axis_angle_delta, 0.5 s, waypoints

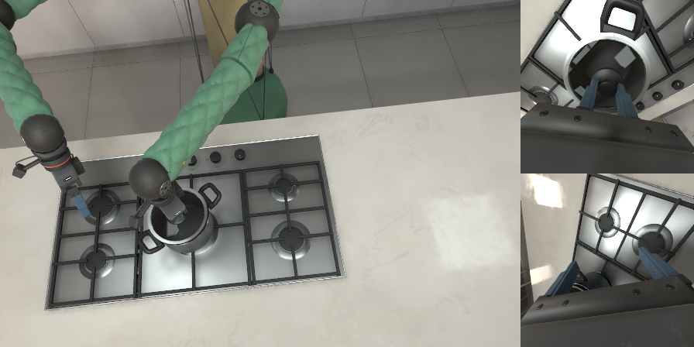R 978 -423 199, 44 2 -90, -75 -54 -38, 108. L 1029 -177 172, -1 0 -100, -81 -59 0, 32. Camera 1399 56 1123, -43 0 -90, 10 99 -5

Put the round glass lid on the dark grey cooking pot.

right position: 0.0 0.1 0.0; rotation: 0.24 -0.78 0.58 0.1
left position: 0.0 0.0 -0.9; gripper: 0.0
